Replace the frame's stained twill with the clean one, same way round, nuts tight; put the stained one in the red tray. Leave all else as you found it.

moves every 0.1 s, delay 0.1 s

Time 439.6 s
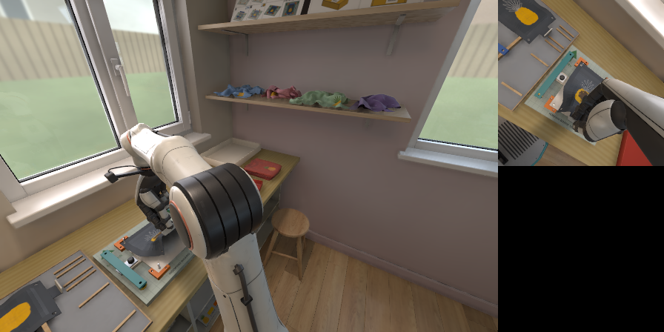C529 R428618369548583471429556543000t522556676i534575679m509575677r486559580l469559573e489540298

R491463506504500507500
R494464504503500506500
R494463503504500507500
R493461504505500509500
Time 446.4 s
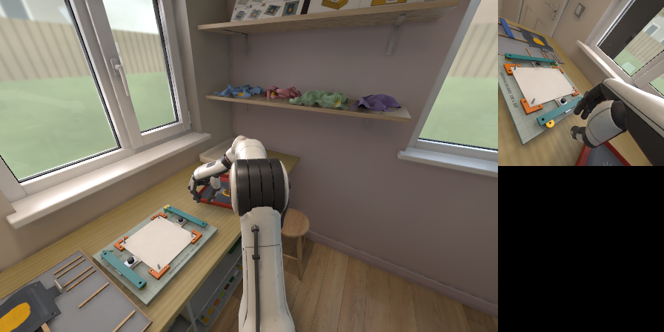C529 R445630414483599500402483497027t521542677i534590678m509590678r486557594l470556585e501548320

R454500468499490500500
R455500468499489500500
R455501468500488500500
R456502467500488500500
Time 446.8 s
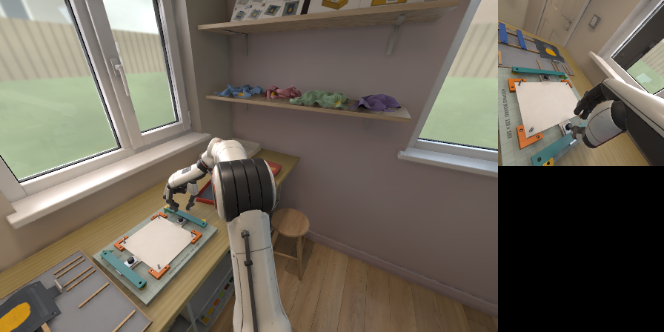C529 R427630402484599497403484484027t521542677i534590678m509590678r486557594l470556585e496547318

R456502467500488501500
R456502467500488501500
R456502466499488500500
R456503466499488500500
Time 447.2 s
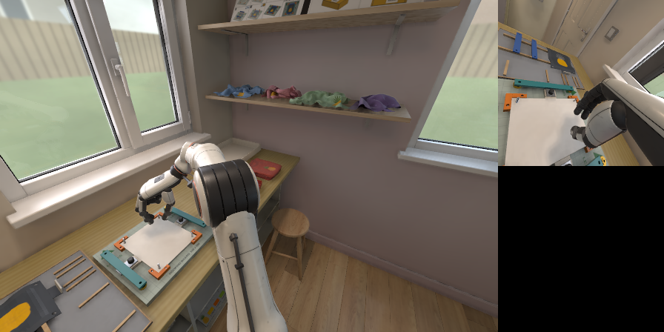C529 R405632386486599495408485464027t521542677i534590678m509590678r486557594l470556585e486548317

R457503467500488501500
R457502467500489501500
R457502467500489501500
R456503466500488501500
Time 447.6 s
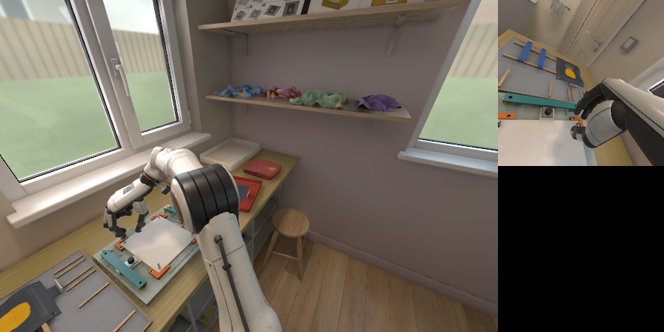C529 R386633371488599492416486448027t521542677i534590678m509590678r486557594l470556585e476552317

R456503467500488501500
R457503468500488501500
R456503467500488501500
R457503467500488500500
